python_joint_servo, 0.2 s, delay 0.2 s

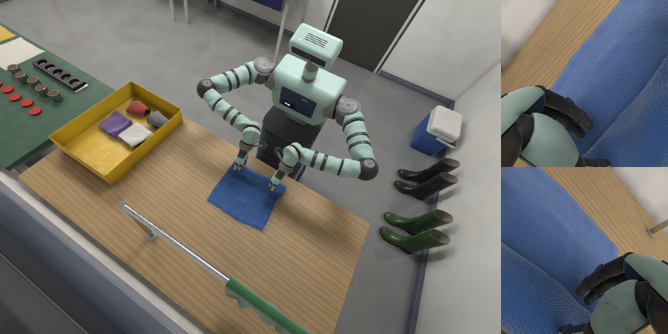R joints 92 50 -80 116 85 -97 121, 499 -70 863, -12 0 -99, 99 -2 -12, 34, tips 13 16 105, 18 63 105, 3 63 106. L joints 89 58 -79 121 82 -93 115, 493 110 863, -11 0 -99, -99 2 11, 34, tips 13 -16 104, 18 -63 106, 3 -62 105. Torso joints 177. Base. Camera 1029 200 1832, -49 -20 -85, -53 84 10
right.servo_j([1.613, 0.866, -1.399, 2.023, 1.479, -1.686, 2.118])
right.gripper.move(0.034)
right.move_thumb(0.013, 0.016, 0.105)
right.move_index(0.018, 0.063, 0.105)
right.move_middle(0.003, 0.063, 0.106)
left.servo_j([1.556, 1.008, -1.371, 2.113, 1.438, -1.619, 2.014])
left.gripper.move(0.034)
left.move_thumb(0.013, -0.016, 0.104)
left.move_index(0.018, -0.063, 0.106)
left.move_middle(0.003, -0.062, 0.105)
torso.move(0.177)
base.move(0.000, 0.000, 0.000)

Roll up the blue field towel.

right.servo_j([1.617, 0.861, -1.376, 1.947, 1.459, -1.655, 2.042])
right.move_middle(0.004, 0.063, 0.106)
left.servo_j([1.568, 0.993, -1.351, 2.036, 1.430, -1.598, 1.947])
left.move_thumb(0.013, -0.016, 0.105)
left.move_index(0.018, -0.062, 0.106)
left.move_middle(0.003, -0.063, 0.105)
